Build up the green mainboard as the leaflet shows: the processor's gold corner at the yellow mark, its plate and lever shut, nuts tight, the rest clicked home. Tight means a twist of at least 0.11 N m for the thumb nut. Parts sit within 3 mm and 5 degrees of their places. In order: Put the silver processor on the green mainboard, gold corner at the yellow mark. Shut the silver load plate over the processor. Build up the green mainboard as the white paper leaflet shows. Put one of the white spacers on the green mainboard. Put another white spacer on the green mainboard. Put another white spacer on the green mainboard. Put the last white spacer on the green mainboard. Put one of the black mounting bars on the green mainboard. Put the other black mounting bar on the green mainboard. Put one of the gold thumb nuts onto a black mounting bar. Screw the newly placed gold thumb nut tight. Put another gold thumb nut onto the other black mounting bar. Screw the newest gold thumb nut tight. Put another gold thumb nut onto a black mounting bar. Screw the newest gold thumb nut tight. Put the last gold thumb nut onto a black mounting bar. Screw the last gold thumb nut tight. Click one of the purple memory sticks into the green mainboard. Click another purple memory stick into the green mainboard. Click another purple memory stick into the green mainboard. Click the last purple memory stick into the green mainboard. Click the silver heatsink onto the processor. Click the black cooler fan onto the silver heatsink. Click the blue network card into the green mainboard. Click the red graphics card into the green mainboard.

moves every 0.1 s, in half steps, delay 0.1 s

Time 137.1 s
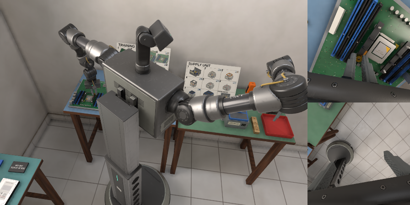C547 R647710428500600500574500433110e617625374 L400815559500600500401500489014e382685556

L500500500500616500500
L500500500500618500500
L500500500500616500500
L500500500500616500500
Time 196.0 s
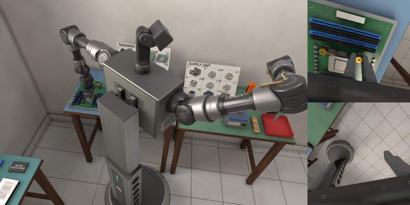C547 R647710428500600500574500433110e617625374 L398816540500600500479500402014e383686557

hold
hold
hold
L500498500500450500500
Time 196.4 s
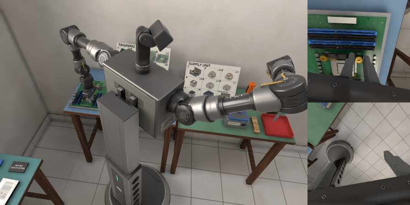C547 R647710428500600500574500433110e617625374 L398816540500600500469500405021e383686557

L500498500500400500500
L500500500500382500500
L500500500500382500500
L500500500500382500500
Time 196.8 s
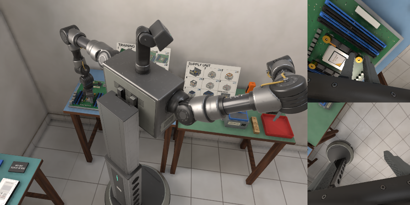C547 R647710428500600500574500433110e617625374 L398816540500600500538500407021e383686557

L500500500500382500500
L500500500500384500500
L500500500500382500500
L500500500499382502500
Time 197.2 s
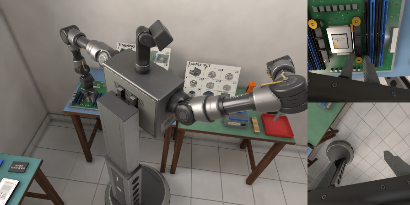C547 R647710428500600500574500433110e617625374 L398816540500600500596500471021e383686557

L500500500499384502500
L500500500502384501500
L500500500502382501500
L500500500500382500500
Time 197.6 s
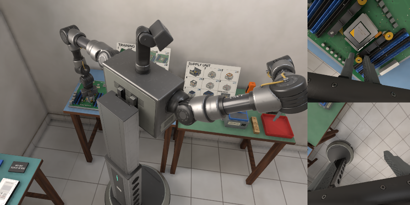C547 R647710428500600500574500433110e617625374 L398816540500600500583500556021e383686557

L500500500500382500500
L500500500500384500500
L501500498500382500500
L500500500500382500500
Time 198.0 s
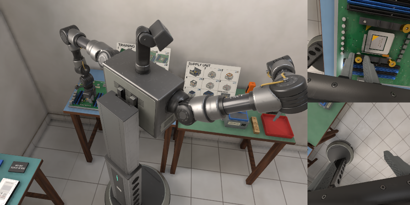C547 R647710428500600500574500433110e617625374 L398816540500600500509500600021e383686557

L500498500500382500500
L500498500500384500500
L500500500500382500500
L500500500500382500500
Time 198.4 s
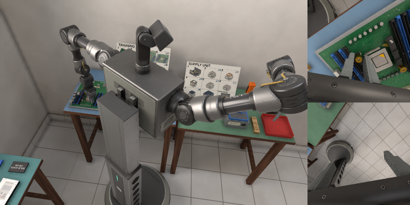C547 R647710428500600500574500433110e617625374 L398816540500600500428500570021e383686557

L500500500500382500500
L500500500500382500500
L500500500500390500488
L500500500500430500500
